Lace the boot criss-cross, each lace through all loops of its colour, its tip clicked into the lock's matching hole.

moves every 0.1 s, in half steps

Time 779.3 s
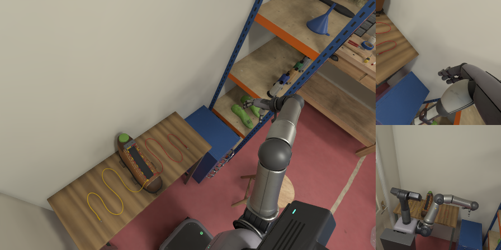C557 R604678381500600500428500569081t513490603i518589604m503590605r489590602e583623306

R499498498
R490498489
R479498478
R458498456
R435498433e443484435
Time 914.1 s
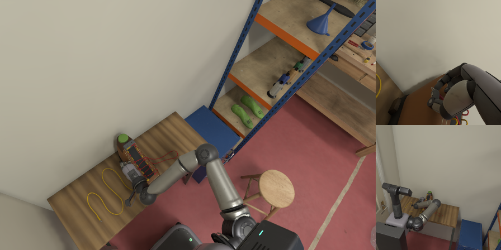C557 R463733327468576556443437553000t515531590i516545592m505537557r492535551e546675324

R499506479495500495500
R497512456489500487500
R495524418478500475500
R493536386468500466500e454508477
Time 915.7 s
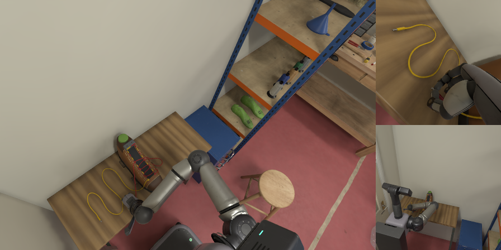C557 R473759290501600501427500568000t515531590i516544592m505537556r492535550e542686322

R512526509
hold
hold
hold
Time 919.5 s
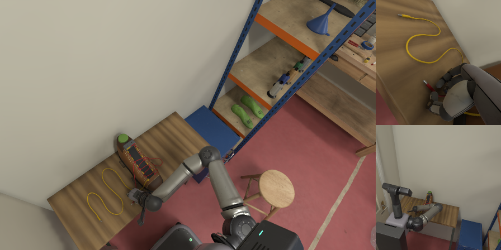C557 R478762296500600500414500552005t515527590i515552592m505536562r492534555e552685326

R499508498
hold
hold
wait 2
Rt500504500i500496500
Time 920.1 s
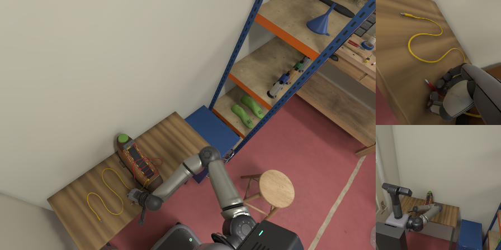C557 R477763296500600500414500550004t515527590i515552591m505536562r492534555e552686326

Rt500505500
R501500498i501495500
Rt500503500i501495500
Rt500503500
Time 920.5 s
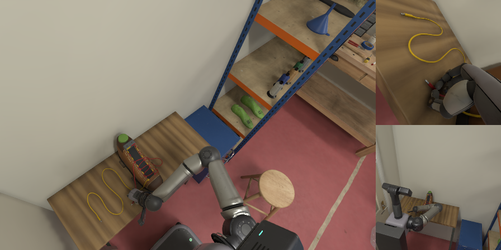C557 R477763296500600500414500550000t515532591i516546591m505536562r492534555e552686326

Rt500501500i500501500
Rt500501499i500498499
Rt500503498i500495498m500500497r500500497
hold
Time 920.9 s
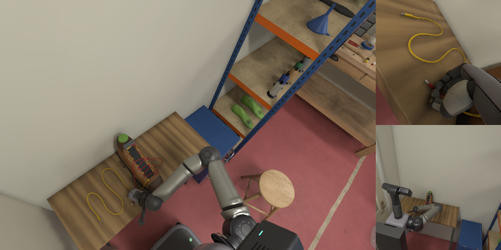C557 R477763296500600500414500550000t515532590i516545591m505536561r492534554e552686326

hold
Ri501496498m500500497r500500498
Rt501504498r500500498
Rm500500497r500500498
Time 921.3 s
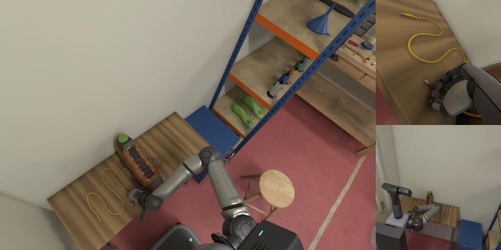C557 R478762296500600500414500550000t515532590i516545592m505536557r492534551e552686326

hold
Rm500500498r500501498
R499496498
R501480498
R501454498m500501499r500501499e511478505
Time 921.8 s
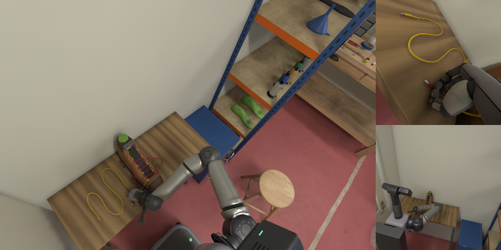C557 R478762296500600500414500550000t515532590i516545592m505536555r492535549e552685326

R500410500
R498372499501502504500
R494340498507506514500e534422505
R490322497510512525500e535424501
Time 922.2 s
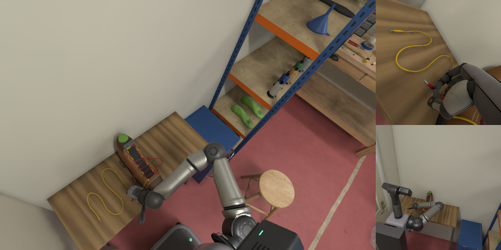C557 R477746296497600501414497551000t515532590i516545592m505537554r492536548e555677327

R486314498514518539500e532430496
R482312497518522550500e525434492
R480312499522524556500e516436488
R480312497524526558500e508438486
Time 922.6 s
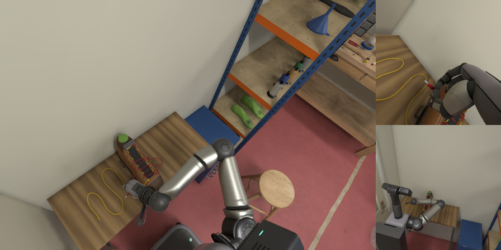C557 R474718297476596510423474558000t515532590i516545592m505537554r492536548e560666327

R484310500524526558500e505438481
R488312499524524558500e504438478
R494312500524524558500e504438476
R500312500526522559500e507440475
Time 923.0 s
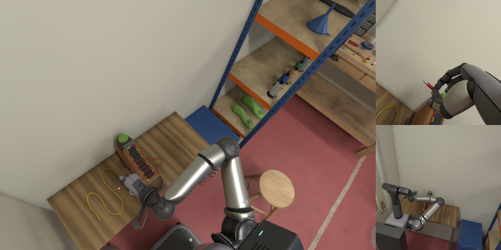C557 R471689298451583526443446562000t515532590i516545592m505537554r492536548e561657324

R508312502526522557500e509440473
R512314503529520555500e514444473
R517314505529520553500e516444471
R519314505529520553500e516448471
